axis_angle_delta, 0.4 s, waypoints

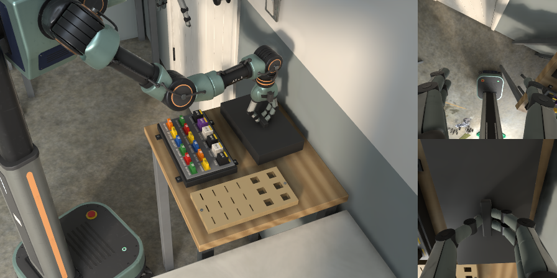R 580 -413 43, 1 0 -100, 95 -31 0, 11, tips 0 -15 144, 12 12 146, -12 13 146. L 617 70 196, 0 0 -100, 0 -100 0, 126, tips 0 75 145, 12 -74 147, -12 -74 147. Base. Camera -438 -1237 1243, 48 51 -71, 73 -68 1

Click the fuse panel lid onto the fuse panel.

right position: -0.1 0.0 1.6; rotation: 0.33 0.94 0.03 0.1; gripper: 0.0; thumb: 0.0 4.1 -3.0; index: 0.0 -3.3 -1.9; middle: 0.0 -3.5 -2.1
left position: 0.0 0.0 0.0
base: 0.0 0.0 0.0
